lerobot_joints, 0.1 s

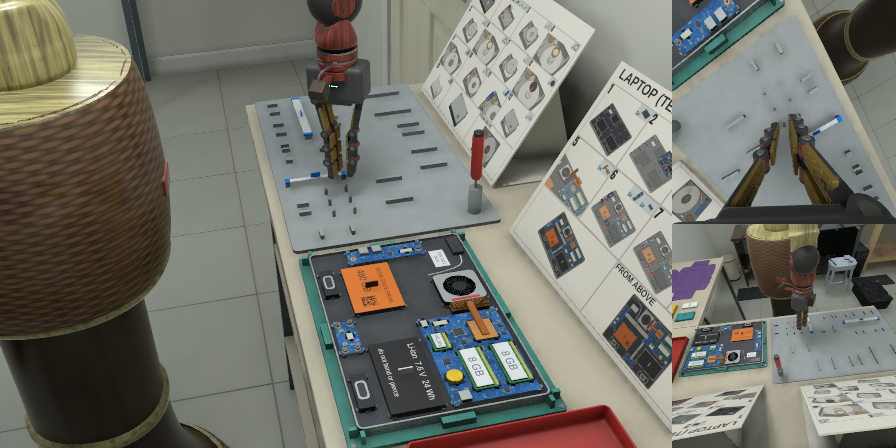R joints -11 20 51 93 -2 15 -52, 481 86 916, 0 -1 -100, -91 42 -1, 15. Torso joints 410. Camera 384 -1005 1539, 6 82 -56, 99 -10 -5
{"j1.pos": -11.0, "j2.pos": 20.2, "j3.pos": 51.2, "j4.pos": 93.0, "j5.pos": -2.4, "j6.pos": 15.2, "j7.pos": -52.2, "grip.pos": 11, "t1.pos": 410.1}

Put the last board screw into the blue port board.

{"j1.pos": -11.2, "j2.pos": 20.9, "j3.pos": 51.3, "j4.pos": 92.6, "j5.pos": -0.1, "j6.pos": 14.8, "j7.pos": -54.2, "grip.pos": 11, "t1.pos": 410.1}
